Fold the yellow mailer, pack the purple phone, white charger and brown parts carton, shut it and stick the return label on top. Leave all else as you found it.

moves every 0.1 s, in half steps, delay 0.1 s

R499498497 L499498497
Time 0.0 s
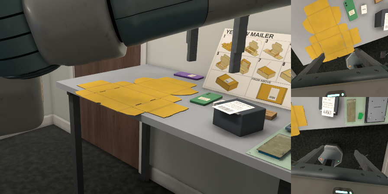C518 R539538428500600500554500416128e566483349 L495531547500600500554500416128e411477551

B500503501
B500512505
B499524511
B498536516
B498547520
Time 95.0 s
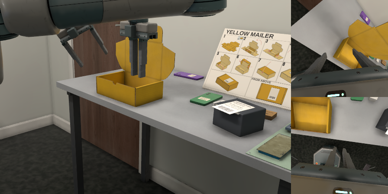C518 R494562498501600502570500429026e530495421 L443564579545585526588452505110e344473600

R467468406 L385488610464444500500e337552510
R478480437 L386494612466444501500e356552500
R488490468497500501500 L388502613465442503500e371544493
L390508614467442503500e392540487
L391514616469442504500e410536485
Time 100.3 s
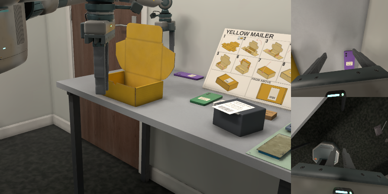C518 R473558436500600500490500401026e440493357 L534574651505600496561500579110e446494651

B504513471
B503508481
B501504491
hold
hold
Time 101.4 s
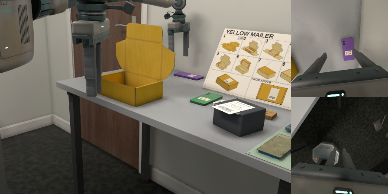C518 R470558433500600500483500401026e432493357 L545574644505600496566500575110e457494649

L528538504
L544558507
L552568508
L550574509
L544576507
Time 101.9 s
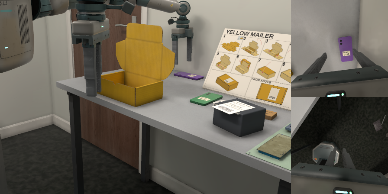C518 R470558433500600500483500401026e432493357 L552584645505600495566500575110e467500641

L530570504
L516564502
L506546500
L503530499
hold
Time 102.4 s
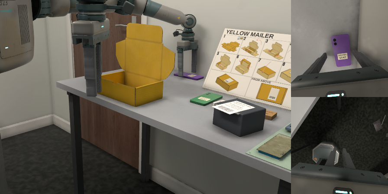C518 R470558433500600500483500401026e432493357 L558598646505600495566500575110e473508635

hold
L496498499
L496498499500500500460
L496498499500500500460
L498496499500500500460
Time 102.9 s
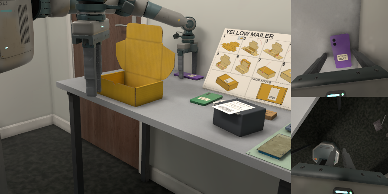C518 R470558433500600500483500401026e432493357 L558600646505600496566500575084e473509635

L496496499500500500460
L496496499500500500490
L496496499500500500490
L496496499500500500490
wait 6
L497496497
hold
hold
L497480497
L494460494
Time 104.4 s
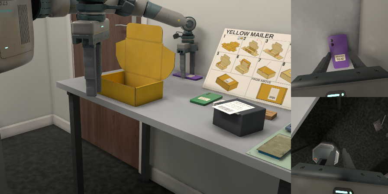C518 R470558433500600500483500401026e432493357 L558600646505600495566500575072e473509635

L482426479
L465396462500502500500e462430535
L450374444500504500500e446420545
L437364431500506500500
L430364422499508502500
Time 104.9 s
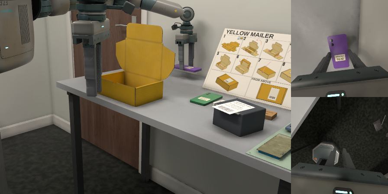C518 R470558433500600500483500401026e432493357 L553582640506600496567499574072e463495644

L427364417499508502500
L426366415499510502500
L425366412499510502500
L423366411499510502500e466454511
L423366411499510502500e475452504
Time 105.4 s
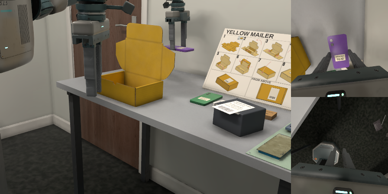C518 R470558433500600500483500401026e432493357 L540557624506600496571499570072e453487650

L426366410499510502500e482450498
L426366410499510502500e488450492
L423370405499510502500e495446485
L423378399499512502500e498444480
L422394385499514502500e506440472
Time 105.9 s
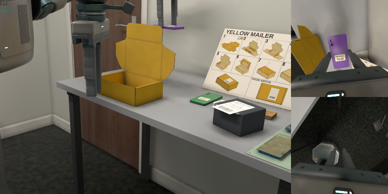C518 R470558433500600500483500401026e432493357 L523528604506600495576499564072e448475650

L420414372499516502500e514444467
L420440359499518502500e524444457
L424464350499520502500e531444449
L426482344499522502500e538444441
L427494341499524502500e545446433
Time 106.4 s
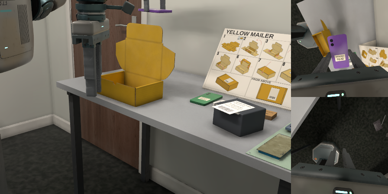C518 R470558433500600500483500401026e432493357 L508514577505600495584499555072e451463642

L431512340497528501500e552452425
L436534344497532503500e561462418
L449564355497540503500e570482416
L462594368499546504500e579500415
L477620386497550501500
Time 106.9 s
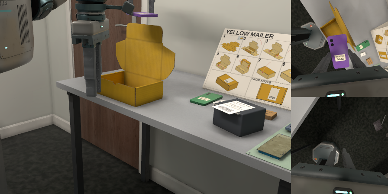C518 R470558433500600500483500401026e432493357 L496518548503600495593499538072e460456629

L485636399497552501500
L491644412497554501500
L493642417497554501500e582564423
L496626428497548501500e570560429
L495602443498538499500e555550441
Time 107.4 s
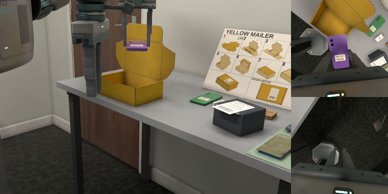C518 R470558433500600500483500401026e432493357 L493549525500600494600500498072e481466610

L496564464498524499500
L496530482
hold
hold
hold
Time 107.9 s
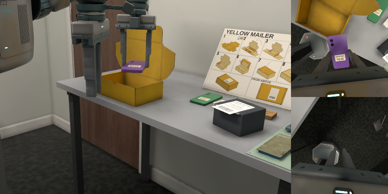C518 R470558433500600500483500401026e432493357 L493560519499600494599500484072e485470605

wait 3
L499500504
hold
L499500504
hold
hold
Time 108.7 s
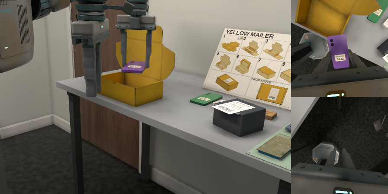C518 R470558433500600500483500401026e432493357 L493560519499600494599500484072e485471605

hold
B500498504
B499493512
B498488523
B498482533
B498477541
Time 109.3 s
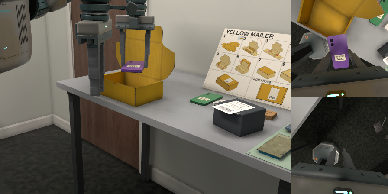C518 R473558435500600500490500401026e440493357 L491560523499600493600500490072e477471608

B498473549
B497470557
B497466565
B497462570
B497460574
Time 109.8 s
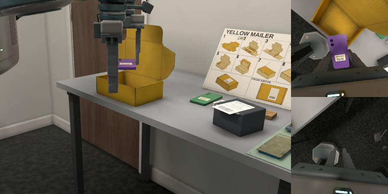C518 R482558443500600500509500400026e462493359 L482560532501600493600500510072e456471613

B497458578
B498457580
B498456581
B497457581
B497458579
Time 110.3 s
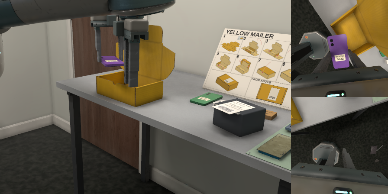C518 R494558458500600500541500409026e504493374 L465560543503600494591500541072e410471610

B497459576
B497461572
B498464567
B498468560
B498472553
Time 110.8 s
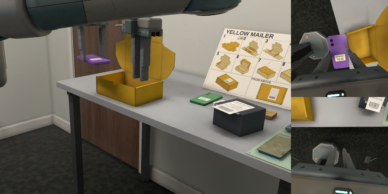C518 R499558473500600500563500422026e531493395 L449560547504600495577500564072e379471598

B497476545
B498480537
B498485527
B499491517
B500496508
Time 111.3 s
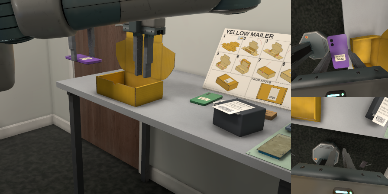C518 R500558480500600500572500431026e541493407 L441560548505600496569500573072e365471590

hold
hold
hold
hold
hold
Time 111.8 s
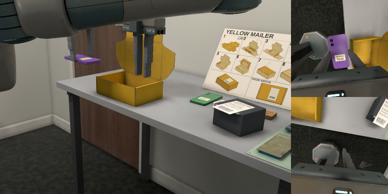C518 R499558481500600500573500431026e541493407 L441560548505600495568500573072e364471589

hold
hold
L525508507
L554518515
L589530525
L612536531
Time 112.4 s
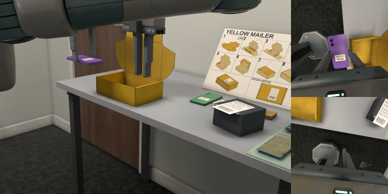C518 R499558481500600500573500431026e541493407 L446562550504600495568501573072e371473589

L623542535501502498500e602540483
L625542536e604542477
L625542536e603544473
L621540534e600550469
L606536531e587546469
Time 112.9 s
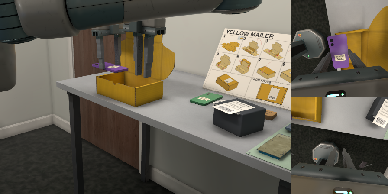C518 R500558481500600500573500431026e541493407 L472571557504600495569501572072e392482584

L583528523
L550516514
hold
hold
L497496501
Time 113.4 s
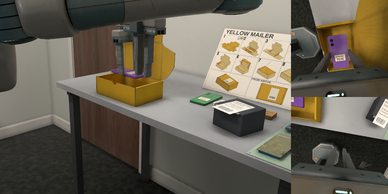C518 R500558481500600500573500431026e541493407 L486576561505600495569500572072e401487581

hold
hold
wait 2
L497496501
hold
hold
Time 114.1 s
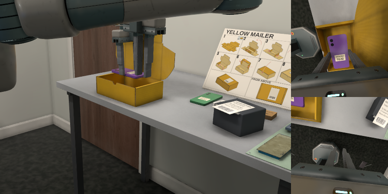C518 R500558481500600500573500431026e541493407 L486576561505600495569500572072e401487581

hold
L496526499500502500500
L496558499
L496588499
L497600501
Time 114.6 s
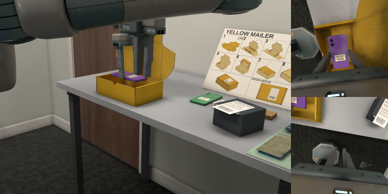C518 R500558481500600500573500431026e541493407 L485582561504600495570500572072e402489581

L498592499
L498576499
L498546499
L496522499501500498511
L498504499
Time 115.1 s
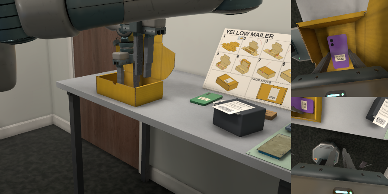C518 R500558481500600500573500431026e541493407 L486598562505600495570500572072e404500581

hold
hold
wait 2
R528508518505502493536 L496486499
R559520538508504488500 L496472499e501484498
R593534560515506482500 L498450499e499468497
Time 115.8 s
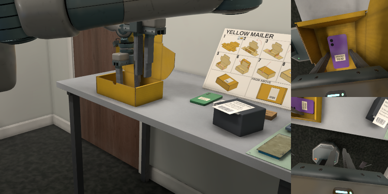C518 R502559482502600501572500431043e542494407 L486598561505600495570500572083e404499581

R614542572518508479500 L498432499
R624546580521508476500 L498414499
R630546582522508474500e503530510 L492406499500504500500
R629546584523508472500 L458418498502524501500
R632546583523508472500 L425436497502548501500
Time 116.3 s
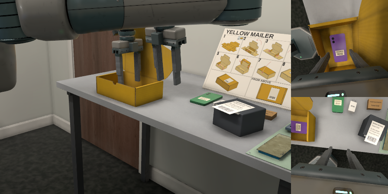C518 R526568498516598513568499427062e542500409 L485583561505600496571499571083e400489582

R631546585525508473500 L394452494504568499500
R631546585525508473500 L383458495504576499500
R630546582525508473500 L377458495506580500500e406472533
R627544579524506474500 L377458493504580501500e405474528
R611538571521506478500 L377458493504582501500
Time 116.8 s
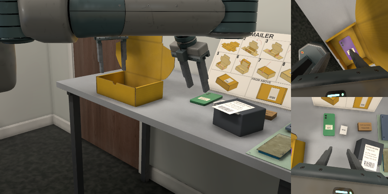C518 R554578516535590527563499423062e542509414 L464572560504600497596497529083e380482589

R590530557517504481500 L377460493503582503500
R557518537513502488500 L377460493503582503500
L376460492503580503500
L376460492503580503500e395486510
L377460493503578503500
